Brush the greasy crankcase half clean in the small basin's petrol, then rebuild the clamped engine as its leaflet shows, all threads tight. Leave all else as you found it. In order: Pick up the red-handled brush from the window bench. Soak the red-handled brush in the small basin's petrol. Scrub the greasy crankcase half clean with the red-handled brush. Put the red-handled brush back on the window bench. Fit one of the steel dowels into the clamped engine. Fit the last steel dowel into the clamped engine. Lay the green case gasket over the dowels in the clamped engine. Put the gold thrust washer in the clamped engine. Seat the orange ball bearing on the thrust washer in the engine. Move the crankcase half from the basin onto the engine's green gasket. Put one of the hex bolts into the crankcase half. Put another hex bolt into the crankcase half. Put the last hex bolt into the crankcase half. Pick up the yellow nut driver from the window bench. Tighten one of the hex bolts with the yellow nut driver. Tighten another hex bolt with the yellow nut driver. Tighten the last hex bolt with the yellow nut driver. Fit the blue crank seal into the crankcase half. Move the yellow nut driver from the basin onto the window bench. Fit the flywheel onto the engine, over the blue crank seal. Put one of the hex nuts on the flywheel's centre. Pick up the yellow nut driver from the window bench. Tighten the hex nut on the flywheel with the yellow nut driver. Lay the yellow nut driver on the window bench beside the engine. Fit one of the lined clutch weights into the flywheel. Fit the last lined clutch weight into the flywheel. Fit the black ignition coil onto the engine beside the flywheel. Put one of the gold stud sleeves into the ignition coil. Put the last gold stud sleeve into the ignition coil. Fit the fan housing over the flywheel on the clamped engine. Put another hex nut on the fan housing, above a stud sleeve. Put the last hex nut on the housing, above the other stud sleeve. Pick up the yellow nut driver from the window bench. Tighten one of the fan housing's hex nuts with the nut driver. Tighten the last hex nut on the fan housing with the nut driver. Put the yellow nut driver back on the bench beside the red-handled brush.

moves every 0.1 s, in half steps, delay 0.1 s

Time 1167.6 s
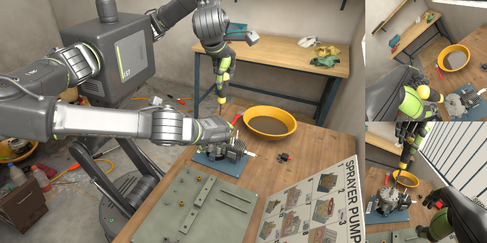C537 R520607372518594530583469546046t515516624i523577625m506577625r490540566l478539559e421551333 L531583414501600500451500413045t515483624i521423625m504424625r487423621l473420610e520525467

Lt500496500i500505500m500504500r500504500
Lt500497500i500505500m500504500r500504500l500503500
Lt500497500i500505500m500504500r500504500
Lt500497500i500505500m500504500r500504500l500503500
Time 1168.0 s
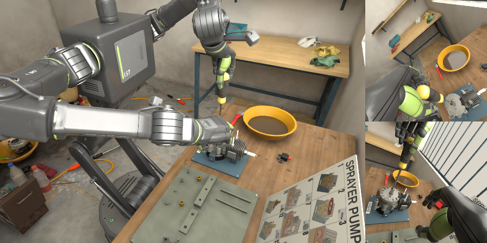C537 R520607372518594530583469546046t515516624i523577625m506577625r490540566l478539559e421551333 L532583414501600500451500413033t515478624i521430625m504430625r487429621l473424610e520525467

Lt500497500i500505500m500504500r500504500l500503500
Lt499497500i500505500m500505500r500504500l500503500
Lt499500500i500501500m501500500r500506500l500506500
Lt501483496i500508498m500503499l500509500
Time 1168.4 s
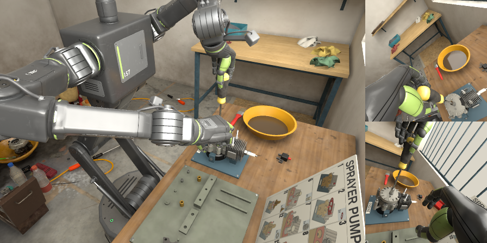C537 R520607372518594530583469546046t515516624i523577625m506577625r490540566l478539559e421551333 L532583414501600500451500413028t515477624i521435626m504434625r487434621l472428610e520525467

Lt503467488i499516494m500507497
Lt505459482i499522491m500511495
L500498504500516500500t505462483m501512495e510508503
L500498504500542500500t504462483i499526490m501514495r500502500l500503499e522512516
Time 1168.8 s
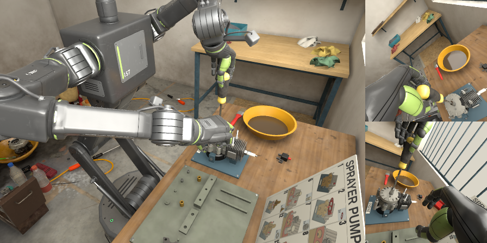C537 R521607372518594530583469546046t515516624i523577625m506577625r490540566l478539559e421551333 L532583414501600500450501414023t516472623i522434626m503433625r487438621l472436610e520525467

L498498504500568500500t504463483e515490532
L498498504500588500500i496525490m501515495e499460548
L497498506500598500500e506462563
L497498506500600500500
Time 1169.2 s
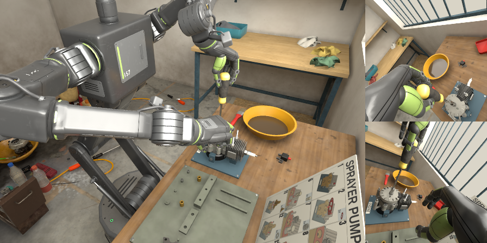C537 R520607372518594530583469546046t515516624i523577625m506577625r490540566l478539559e421551333 L532583414501600500411501454022t516471623i523436626m503433626r487440621l472439609e523522474

L498500504500602500500
L500500504500602500500e540512584
L497500506500600502500
L495500506500600502500
